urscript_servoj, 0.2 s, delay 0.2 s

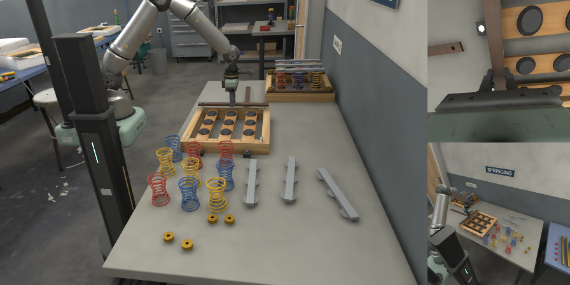R joints 66 36 -3 102 3 42 19, 230 -488 80, 0 0 -100, -100 0 0, 25. Torso joints 490. Base. Camera -1129 -676 628, 86 18 -48, 18 -98 -6
servoj([1.1582, 0.6323, -0.0548, 1.7762, 0.0519, 0.7362, 0.3256])
rq_move(197)
set_torso([0.490])
set_base([0.000, 0.000, 0.0000])

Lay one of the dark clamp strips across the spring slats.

servoj([1.1556, 0.6512, -0.0555, 1.7781, 0.0549, 0.7143, 0.3280])
rq_move(254)
